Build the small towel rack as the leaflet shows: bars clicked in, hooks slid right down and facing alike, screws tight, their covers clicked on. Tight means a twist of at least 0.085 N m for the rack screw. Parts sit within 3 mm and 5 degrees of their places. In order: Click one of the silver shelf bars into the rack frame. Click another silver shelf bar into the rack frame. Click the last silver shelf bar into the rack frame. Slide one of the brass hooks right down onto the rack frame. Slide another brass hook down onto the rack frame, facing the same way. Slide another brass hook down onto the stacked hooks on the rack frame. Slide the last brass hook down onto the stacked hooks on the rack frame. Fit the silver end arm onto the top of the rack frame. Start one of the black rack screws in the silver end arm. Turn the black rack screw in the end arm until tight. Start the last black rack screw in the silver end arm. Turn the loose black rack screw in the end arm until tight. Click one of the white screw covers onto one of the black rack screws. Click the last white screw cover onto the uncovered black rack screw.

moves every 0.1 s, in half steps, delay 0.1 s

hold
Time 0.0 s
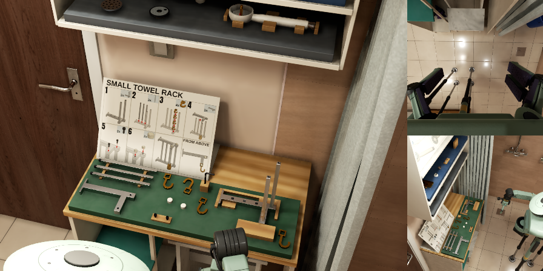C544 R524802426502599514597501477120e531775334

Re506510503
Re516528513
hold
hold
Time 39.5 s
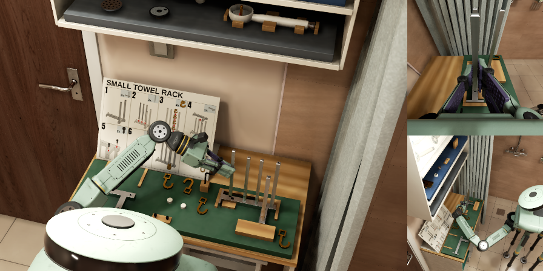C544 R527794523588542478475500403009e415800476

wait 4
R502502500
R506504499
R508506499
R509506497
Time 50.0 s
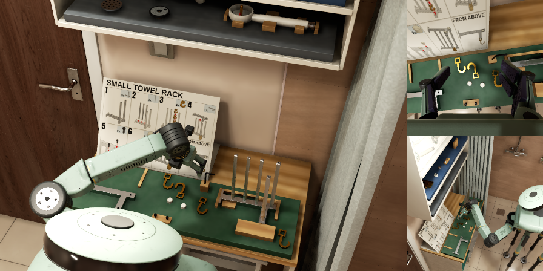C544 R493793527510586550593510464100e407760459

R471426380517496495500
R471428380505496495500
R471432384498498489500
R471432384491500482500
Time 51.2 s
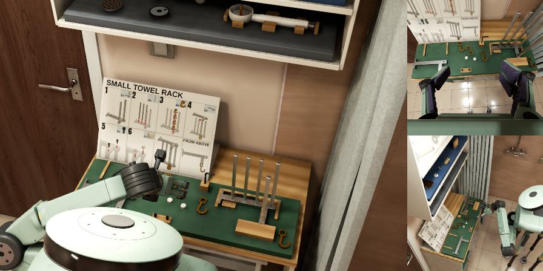C544 R482767484520576562595500469100e391761429

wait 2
R507538532485500504460
R511578565470498509460
R514598584463498512460
R513596581466498510460
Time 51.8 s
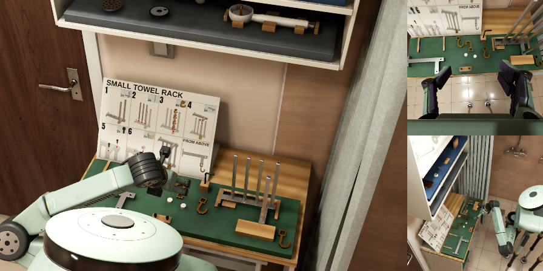C544 R483775491518583553595499469096e393759434

R513596579466498510460
R513596579466498510460
R513592577468498511460e547514585
R510584571472498510466
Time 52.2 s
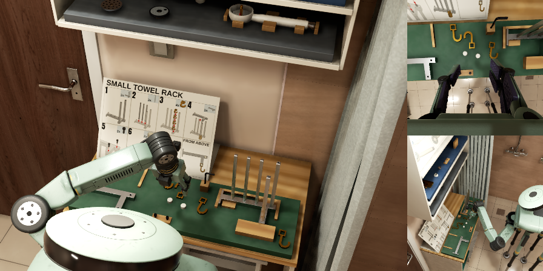C544 R486797510509596527596499471057e401758450

R510576562474498508500
R510572561476498508500
R511568557476500508500
R510560550478500509500
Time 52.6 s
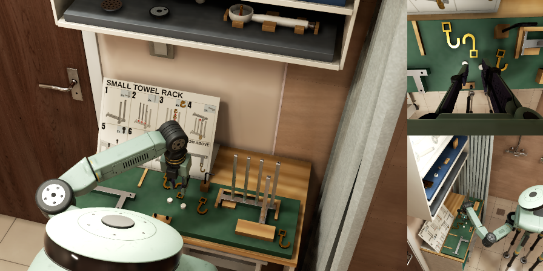C544 R488813523503600508596499472028e411762465

R505540533
R502516514496500501500
R499502504500500500500
hold
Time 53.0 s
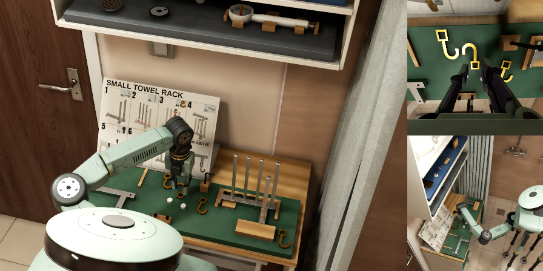C544 R489820528500600499596500472028e418766473

hold
hold
hold
R502516500
R502534500
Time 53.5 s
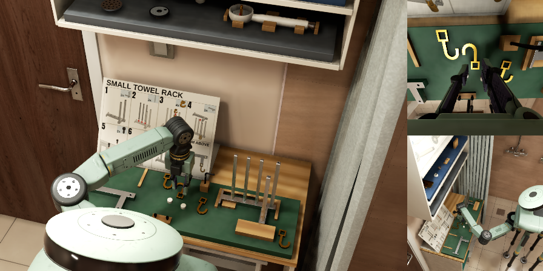C544 R489820528500600500596500472028e418766474

R502538500
R500530500
R500520500
R500510500
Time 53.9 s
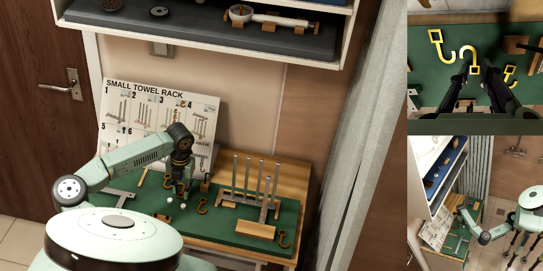C544 R490827529500600500596500472028e417769474

R500504500
R500502500500500500487
hold
hold
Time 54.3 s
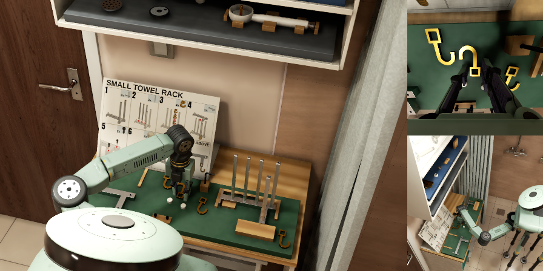C544 R490828529500600500596500472028e417770474

hold
hold
hold
hold
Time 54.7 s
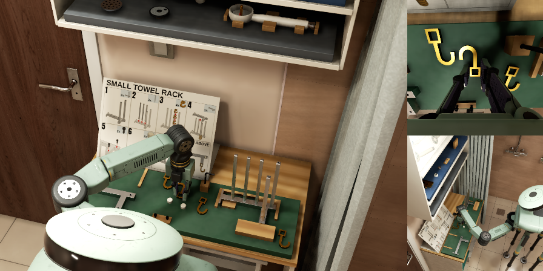C544 R490828529500600500596500472022e417770474

hold
R506496499
R513496496
R519498495
R517502495
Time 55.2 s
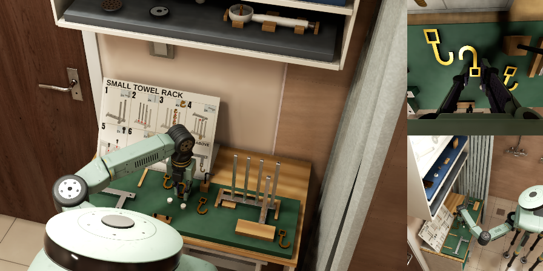C544 R491828528500600500596500472021e418770475

R511502498
hold
hold
hold
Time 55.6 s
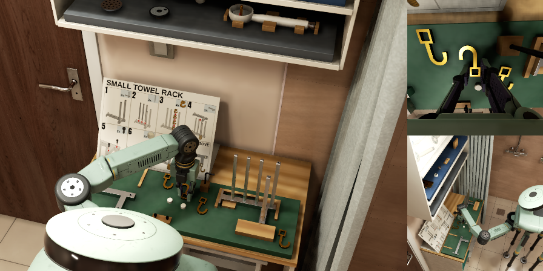C544 R493828528500600500596500472021e419769476

R500500500500500500510
R500500500500500500506
hold
hold
hold
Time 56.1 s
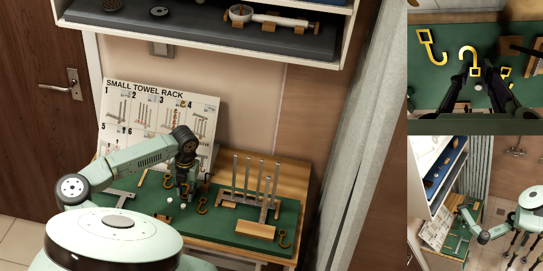C544 R493828528500600500596500472028e419769476

hold
R495468503500502502516
R494440513495504503500
R495448540485502506500
R500478563477496506500
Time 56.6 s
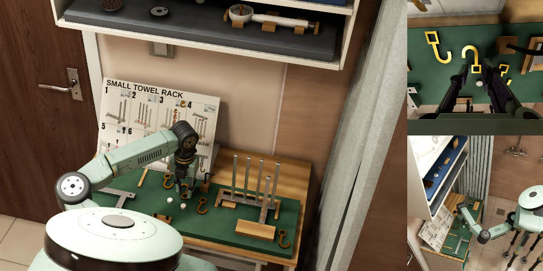C544 R492822529499600499596501471031e421767476

R504498551481496505500
R502502523
hold
R500500500
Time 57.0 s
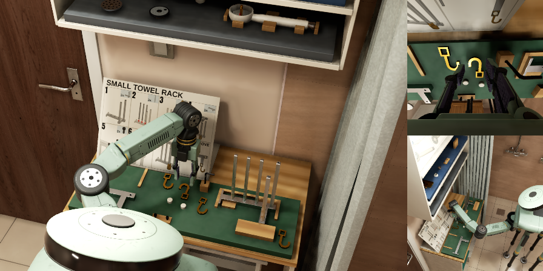C544 R493819538496599486596500472044e431767483

hold
hold
hold
R500520500
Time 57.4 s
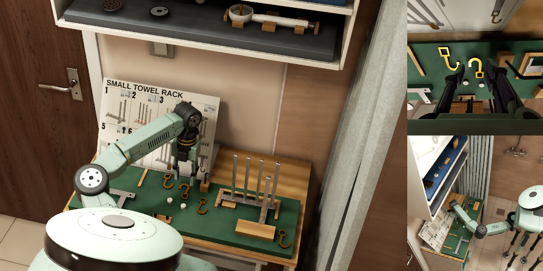C544 R493819538496599487596500472044e431767483

R500538500
R500542500
R500530500
R500518500
